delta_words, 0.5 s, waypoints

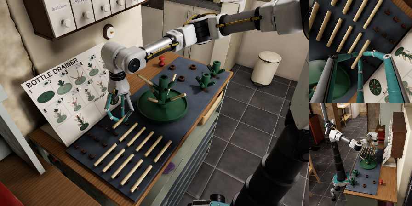R -140 641 629, -2 100 -5, -85 1 52, 20, tips 0 -14 201, 16 8 200, -15 8 200. Camera 723, 0 66 75, 100 0 0

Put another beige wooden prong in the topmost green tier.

R right 89 up 105 away 23 tipnear 19 ccw 19 tipleft 2 close 16t500508498i499498500m500497499
